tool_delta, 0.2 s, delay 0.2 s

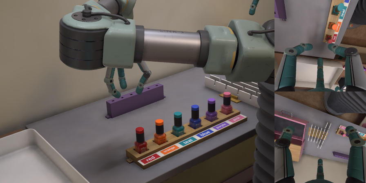R 414 317 1236, 0 100 0, -92 0 -40, 142, tips 0 -82 147, 71 41 147, -71 41 147. L -56 429 983, 0 100 0, 97 0 -25, 49, tips 0 33 146, 28 -17 146, -29 -16 146. Base. Camera 616, -3 41 91, 100 6 0

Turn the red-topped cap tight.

done
